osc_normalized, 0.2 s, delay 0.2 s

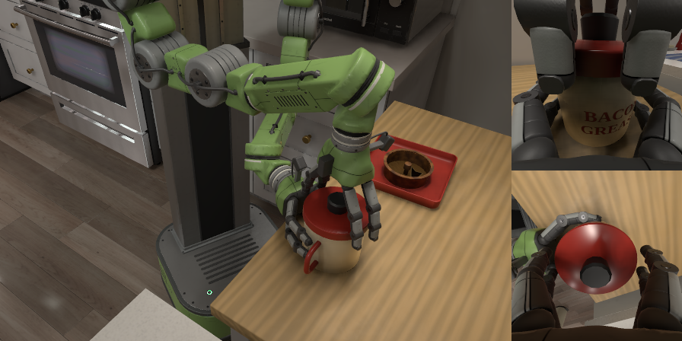R 580 -20 111, 0 0 -100, 100 3 0, 126, tips 19 -74 147, 18 72 147, -18 73 147, -18 -74 146. L 574 -20 47, 100 4 -5, 4 -100 0, 102, tips 19 60 147, 18 -58 147, -18 -58 147, -18 60 147. Base. Camera 1003 -410 662, -68 36 -64, 47 88 0

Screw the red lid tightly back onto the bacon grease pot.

[0.000, -0.002, 0.003, 0.000, 0.000, 0.658, -1.00, 0.000, 0.000, 0.000, 0.000, 0.000, 0.000, 0.000, 0.001, -0.007, 0.000, 0.000, 0.000, 0.000, 0.003, 0.001, -0.003, -0.001, -0.070, -0.38, 0.000, 0.000, 0.000, 0.000, 0.000, 0.000, 0.000, 0.000, 0.000, 0.000, 0.000, 0.000, 0.000, 0.000, 0.000]
